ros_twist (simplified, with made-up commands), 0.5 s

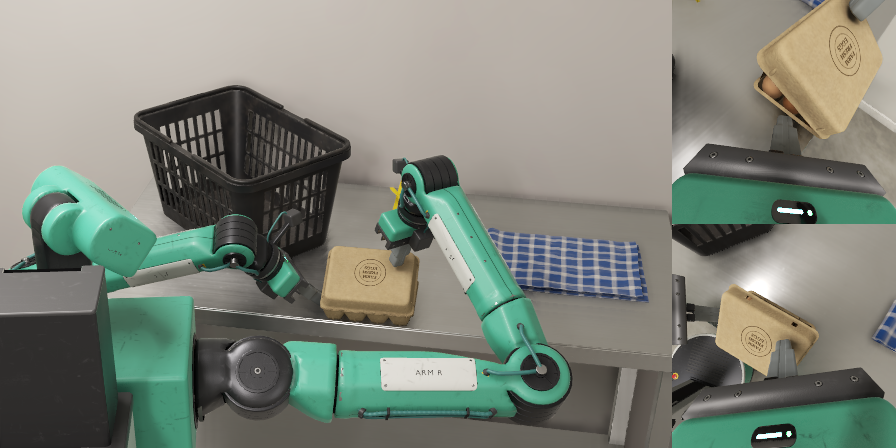R 432 -499 868, 36 18 -92, 45 -89 0, 0. L 453 -360 779, 22 -68 -70, -95 -31 -1, 0. Camera -1200 -262 1864, 87 -7 -49, -7 -100 1

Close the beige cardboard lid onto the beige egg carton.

right_twist: {linear: {x: 0.034, y: -0.008, z: -0.045}, angular: {x: 0.00, y: -0.01, z: 0.00}}
right_gripper: {position: 0.000}
left_twist: {linear: {x: 0.000, y: -0.003, z: 0.000}, angular: {x: 0.00, y: 0.00, z: 0.00}}
left_gripper: {position: 0.000}
